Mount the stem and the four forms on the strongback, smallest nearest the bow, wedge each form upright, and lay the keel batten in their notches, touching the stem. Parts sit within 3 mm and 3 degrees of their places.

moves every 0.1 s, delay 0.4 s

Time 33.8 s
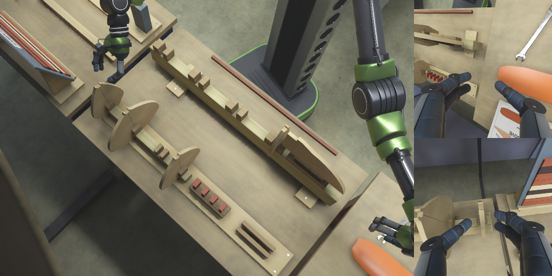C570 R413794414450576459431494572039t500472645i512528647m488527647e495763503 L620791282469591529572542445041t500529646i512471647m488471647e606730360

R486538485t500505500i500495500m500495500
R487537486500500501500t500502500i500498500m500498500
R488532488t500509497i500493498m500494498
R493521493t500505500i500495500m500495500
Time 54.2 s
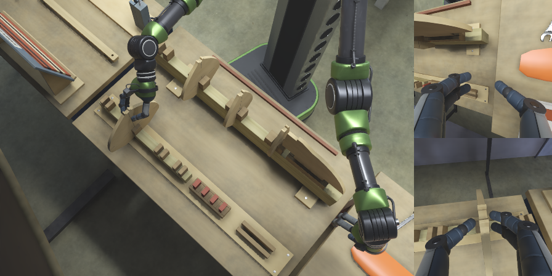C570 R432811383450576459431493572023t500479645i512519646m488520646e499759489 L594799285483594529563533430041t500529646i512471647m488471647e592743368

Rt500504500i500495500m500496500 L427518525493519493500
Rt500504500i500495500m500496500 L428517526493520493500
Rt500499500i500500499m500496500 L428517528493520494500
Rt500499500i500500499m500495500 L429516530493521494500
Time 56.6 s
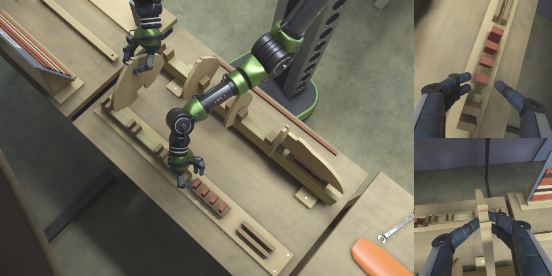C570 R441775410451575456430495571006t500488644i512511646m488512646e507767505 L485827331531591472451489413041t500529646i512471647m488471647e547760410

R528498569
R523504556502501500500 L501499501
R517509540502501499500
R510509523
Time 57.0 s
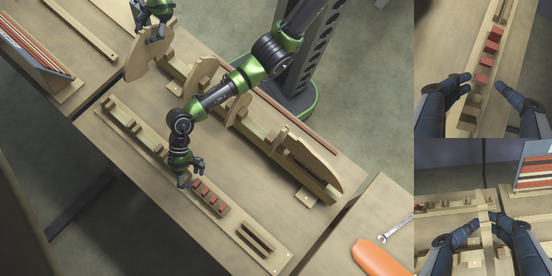C570 R450771435451575456430495571006t500488644i512511646m488512646e518772520 L485827331531591472451490413041t500529646i512471647m488471647e547760410

hold
R502501504
hold
hold
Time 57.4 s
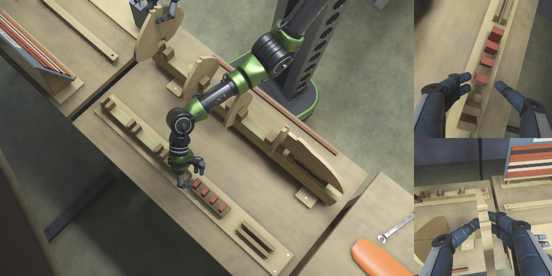C570 R456772451450576458430494572006t500488644i512511646m488512646e531773532 L485827331531591472452489413041t500529646i512471647m488471647e547760410

hold
hold
Rt500519491i500480490m500483492
R502500500 L502499500
hold
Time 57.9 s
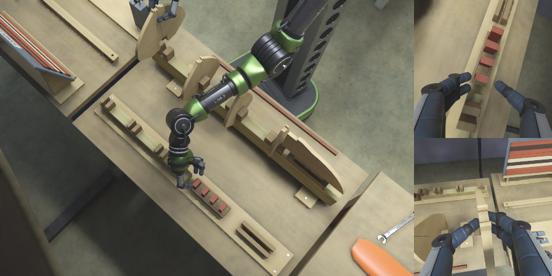C570 R457774454451577459431494572006t500488644i512511646m488512646e533773534 L485827331531591472451489413041t500529646i512471647m488471647e547760410

hold
L501499500
hold
hold
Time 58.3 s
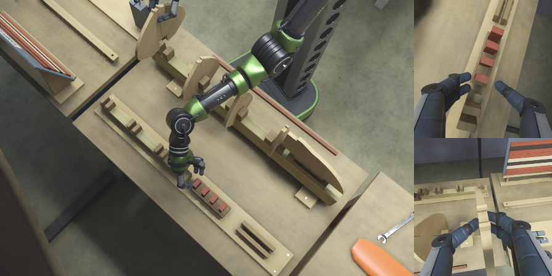C570 R458774454451577459431494572006t500488644i512511646m488511646e533773534 L485827331531591472451489413041t500529646i512471647m488471647e547760410

R502509500500501501500
R502520500500503501500
R503531500
R502535500 L501499501
R502533500
R502528500
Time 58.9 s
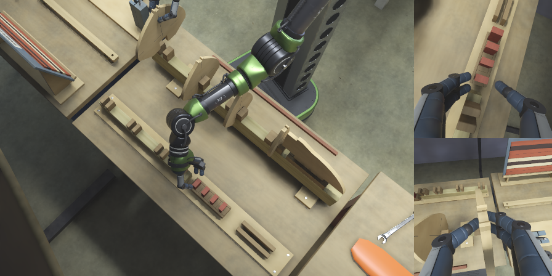C570 R458774454450577459431494572006t500488644i512511646m488511646e534773534 L485827331531591472451489413041t500529646i512471647m488471647e547760410

R502523500
R502521500
R503522500
R503522500
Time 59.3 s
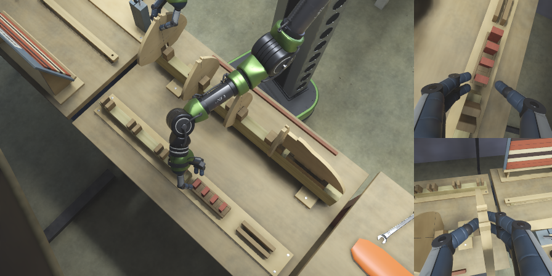C570 R458785453449576460433493574006t500488644i512511646m488511646e538773538 L485827331531591472451489413041t500529646i512471647m488471647e547760410

R503520500
R502516500
hold
R501504500
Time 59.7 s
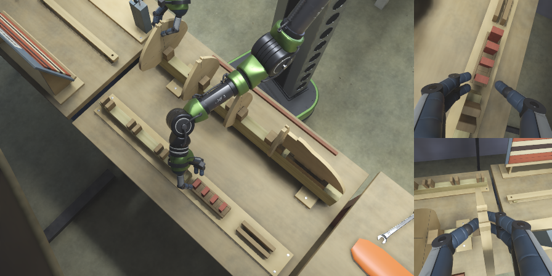C570 R458793453449576460432493573006t500488644i512511646m488511646e541772540 L485827331531591472451489413041t500529646i512471647m488471647e547760410

hold
hold
Rt500514494i500484493m500487494 L501509500t500499500i500501500m500501500
Rt500505498i500495498m500495498 L501518500t500495499i500504499m500504499
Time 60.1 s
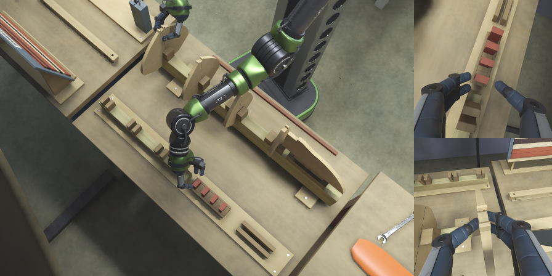C570 R459799453449576460433493573006t500488644i512511646m488511646e542772541 L485827331531591472451489413041t500529646i512471647m488471647e547760410

R501499501t500499500i500501500m500501500 L501525500t500499500i500501500m500501500
R501497501t500498500i500502500m500502500 L500525501499500500500t500496500i500504500m500504500
R507490506500500501500t500497500i500503500m500503500 L500518501t500490500i500511500m500511500
R513481511500499502500t500496500i500504500m500504500 Lt500497499i500502499m500502499
R520473519501497504500t500488500i500513500m500512500 L501502501500500500500t500498500i500502500m500502500
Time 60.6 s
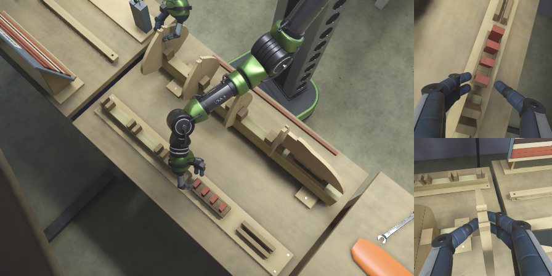C570 R459799453449576460433493574007t500487645i512511646m488512646e542772541 L485829331531591472451490413039t500528646i512472647m488472647e546759409

R524470525502494507500m500512500 Lt500499500i500501500m500501500
R526473533505489512500t500491500i500510500 Lt500495499i500505499m500504499
R526478539507485516500 Lt500491497i500508498m500507498
R526487538510480518500 Lt500490497i500509498m500507498
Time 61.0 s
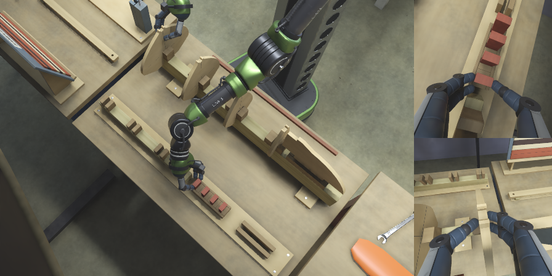C570 R460797454449576460432493573014t500484645i512514646m488515646e543771542 L485836331531591471451489413026t500522645i512478647m488479646e544757408

R526497533513477519500t500499500m500501500
R529506523517472520500
R533513516520467521500t500499500i500501500m500501500 Li500511497m500502500
R537518511522463522500
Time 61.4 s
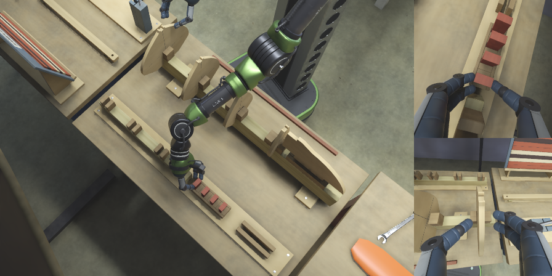C570 R467789462445572458428484567035t500473645i512526647m488526646e553768548 L485836331531591471451489413025t500521645i512478647m488480646e544757408

R538522511523461523500m500501500 L501498501
R537524513522460524500 L501492501
R536525515521459524500 L501483500
R533525516520458524500 L501474500
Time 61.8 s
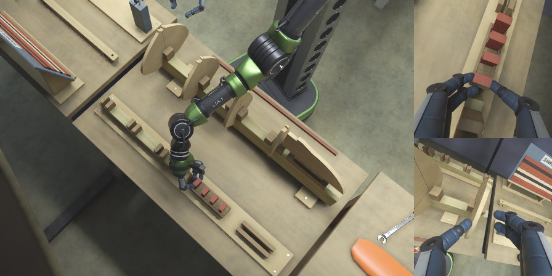C570 R477788472442566452418455537038t500472645i512527647m488527646e562764555 L485836331531591471452489413020t500519644i512478647m488486644e544757407

R530525514520457523500t500499500i500501500m500501500 L500469501
R527524511520457522500 L497465503499499499500
R524523507520456522500 L490461507498498498500
R522521505519456521500 L477457516497497497500
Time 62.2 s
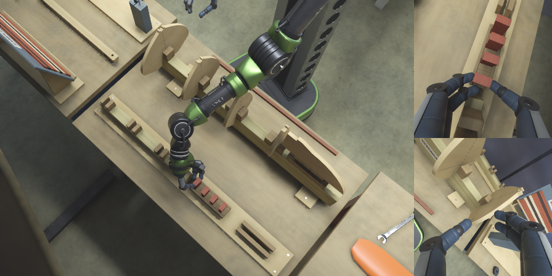C570 R489796475448564444429431486039t500471645i512528647m488528646e563758568 L485835331531591471451489413019t500518644i512478647m488487645e545758408

R522521504518455521500 L464454526496496496500
R522521503517455520500 L454454537496496496500
R523521502516455520500 L450457544497497497500
R522519501514455520500 L450461550498498498500
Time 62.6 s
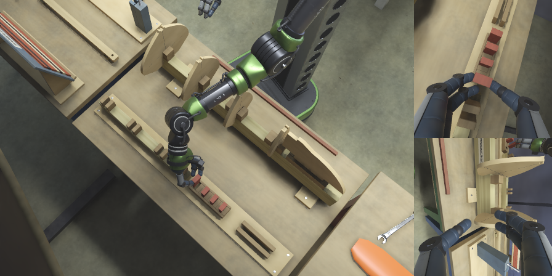C570 R499804479461566436466425443041t500471645i512528647m488529646e557754580 L484824332532590471452489413019t500518644i512478647m488487645e546759410

R522518500513455520500 L451464554498499499500
R521516499512455520500 L453469559499500500500
R521515498510457519500 L455472562499501501500
R519513498508464516500 L458476565499501502500t500494498i500512496
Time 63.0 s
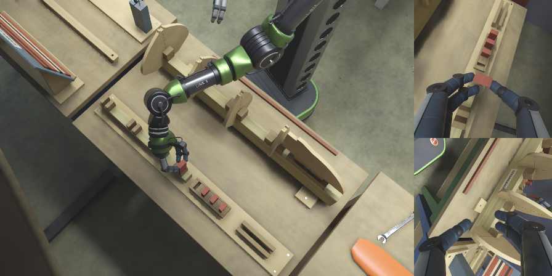C570 R505810480477571434511435425041t500471645i512529647m488529646e544753586 L473811340536588469455487412019t500518644i512478647m488487645e536754412

R517511499505472512500 L460479568499501503500
R511507499503483507500 L463481570500501503500
L466483572500502504500
L470486574501502504500
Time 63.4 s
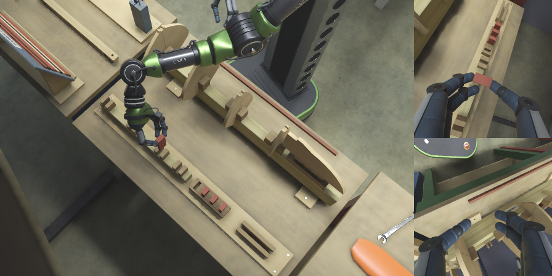C570 R513817480495579438566456439041t500471645i512529647m488529646e531753588 L455799360537587467455485412019t500518644i512478647m488487645e525747419

L473488576501502505500
L477491577502502506500
L481493578502503506500
R502500500 L486496579501503506500
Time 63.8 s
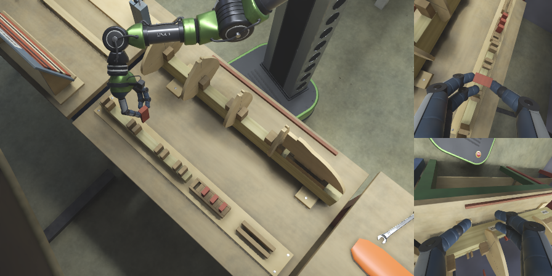C570 R517820479502581442583466456041t500471645i512529647m488529646e523753588 L443793380534587465455483412019t500519644i512478647m488487645e517741428

L492499580500503505500
L502503577500502503500
L511507572
L524512565501500497500
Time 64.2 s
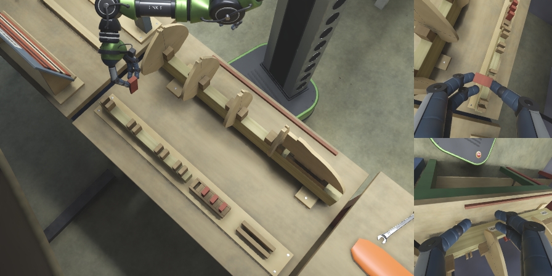C570 R517820479502581442584467457041t500471645i512529647m488529646e523753588 L433789408527590465453481414019t500519644i512478647m488487645e512736439

L535516558501499493500
L542518548501499491500
L543518539501498490500
L539515529501498492500
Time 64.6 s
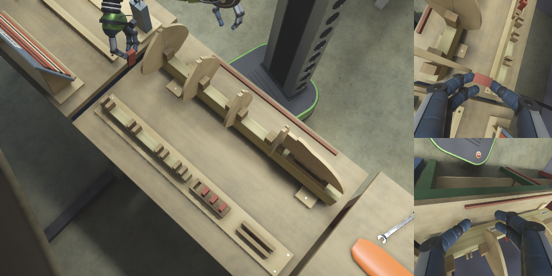C570 R517820480502581442584467457041t500471645i512529647m488529646e523753588 L431790431523591465452479415019t500519644i512478647m488487645e512734452

L533512521501498493500
L522508513501499496500
hold
hold
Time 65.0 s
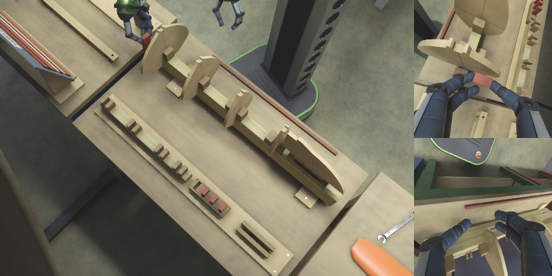C570 R517820480502581442584467457041t500471645i512529647m488529646e523753588 L444796451530589465451483415019t500519644i512478647m488487645e517738459

hold
hold
hold
L502499499
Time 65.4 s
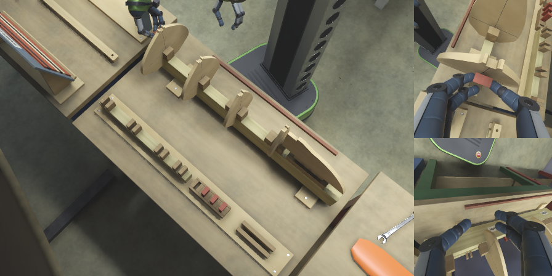C570 R517820479502581442584467457041t500471645i512529647m488529646e523753588 L452799457536587467451487414019t500519644i512478647m488487645e521741461

R502499498
L502499498
hold
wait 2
Lt500495499i500513496
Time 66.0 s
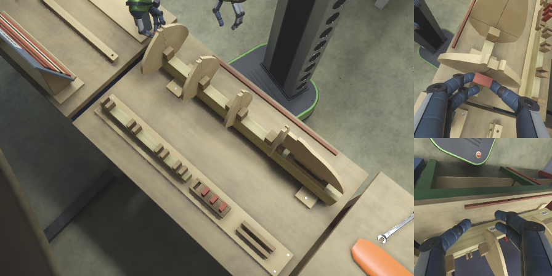C570 R517820479502581442584467457041t500471645i512529647m488529646e523753588 L452799457536587467451487414019t500519644i512478647m488487645e521742461

hold
L502503499500499499500
L503511498500496498500t500493498m500501500
L504518497500495498500
L504521497501496499500
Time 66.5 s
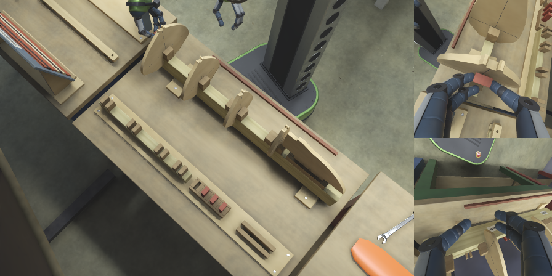C570 R517820479502581442584467457041t500471645i512529647m488529646e523754588 L452799456536587467451487414019t500519645i512478647m488487645e521742461

L503520498502498501500
L503518498
L503516499
L502512499
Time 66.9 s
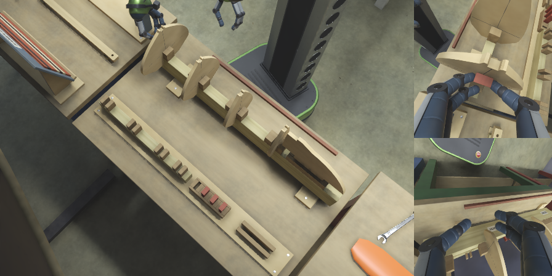C570 R517820479502581442584467457041t500471645i512529647m488529646e523754588 L453802456539586468454488412019t500520645i512479647m488488645e519739461

L502509500
L501506499
L502504499
hold
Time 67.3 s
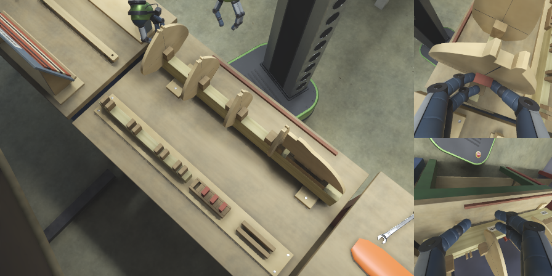C570 R517820479502581442584467457041t500471645i512529647m488529646e523754588 L453809456539587470455489411019t500519645i512479647m488488644e518738461

L502502500t500496499i500506498
Lt500501500i500501500
Lt500502500i500499500m500498500
Lt500503500i500497500m500497500
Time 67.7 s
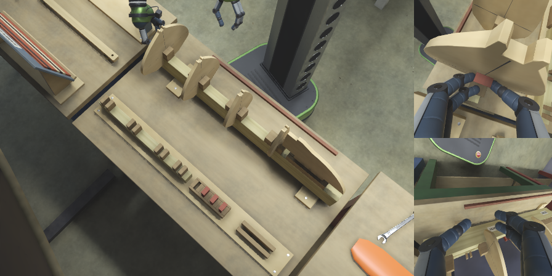C570 R517820479502581442584467457041t500471645i512529647m488529646e523754588 L453811456539587470455489411019t500519645i512479647m488488644e517736461

Lt500504500i500496500m500495500
L502499499t500509500i500492500m500488501
Lt500511501i500494500m500487502
Lt500511501i500497500
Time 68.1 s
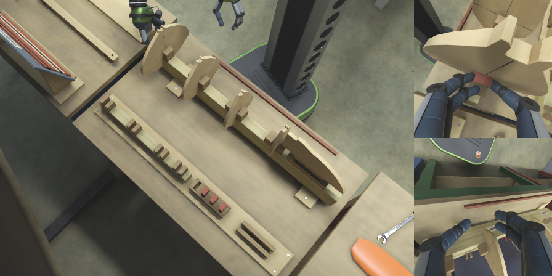C570 R517820479502581442584467457041t500471645i512529647m488529646e523754588 L453812456539587470455489411021t500521645i512478647m488488644e516736461

Lt500510501m500494501
Lt500509501
Lt500508501
Lm500498500
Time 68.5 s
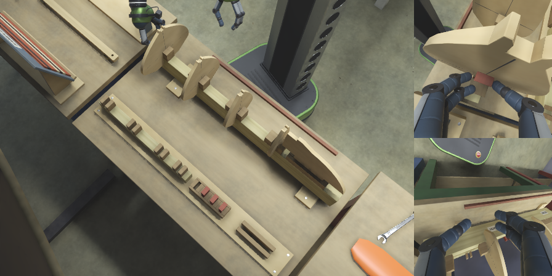C570 R517820479502581442584467457041t500471645i512529647m488529646e523754588 L453812456539587470455489411031t500524645i512472647m488480645e516736462

Lt500507501
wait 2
L501489499
L498478501
L495467502501499499500
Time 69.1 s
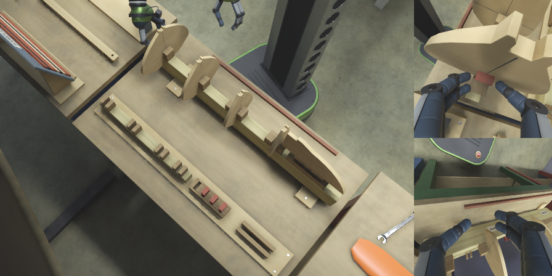C570 R517820479502581442584467457041t500471645i512529647m488529646e523754588 L453812456538587470455489411043t500531645i512471647m488471646e516736462

L494462501
L491457498502500498500t500497500
L490453492502500496500t500494500
L489451483503500495500
L492453473503500494500
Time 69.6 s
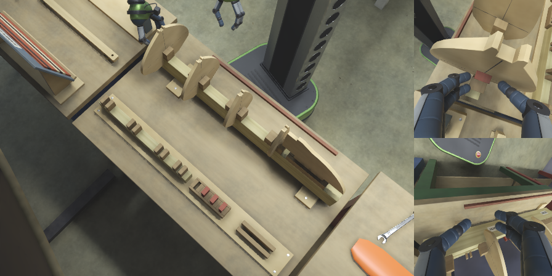C570 R517820479502581442584467457041t500471645i512529647m488529646e523754588 L452807456539587470455490411049t500536646i512471647m488471646e517737461

L497462461502499494500
L505473451501499494500
L514490442499499494500
L521504437498499494500
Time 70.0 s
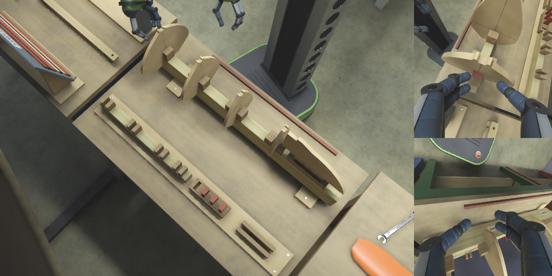C570 R517820479502581442584467457041t500471645i512529647m488529646e523754588 L449794455541587472455493411045t500533646i512471647m488471646e515735460

L526518434497500495500
L528527434497500495500
L530533436496500496500
L530535436496500497500
